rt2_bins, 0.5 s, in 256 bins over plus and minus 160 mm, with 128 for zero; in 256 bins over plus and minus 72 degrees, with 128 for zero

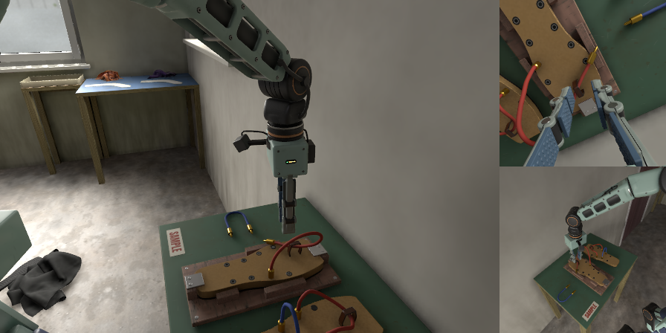R 571 227 879, 6 1 -100, -4 100 1, 28. Base. Camera 478 -281 1251, 3 90 -44, 100 -4 0

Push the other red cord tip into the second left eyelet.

0 120 137 148 128 120 215 203 128 128 128
